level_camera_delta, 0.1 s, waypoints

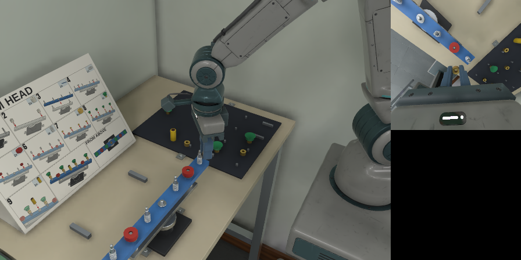R 37 577 679, 1 100 1, -24 0 97, 16. Base. Camera 738, 1 60 80, 100 -2 0

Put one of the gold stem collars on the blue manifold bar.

R449490434500524500485 B500500500
